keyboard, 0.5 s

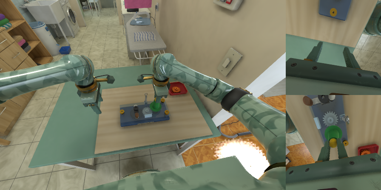R 74 440 333, 0 100 1, -15 -1 99, 21. L -202 411 271, 0 100 -1, 15 -1 -99, 60. Base. Head -10 51. Camera 603, 0 78 63, 100 0 0

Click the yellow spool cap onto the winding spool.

R> r1 s1 z39
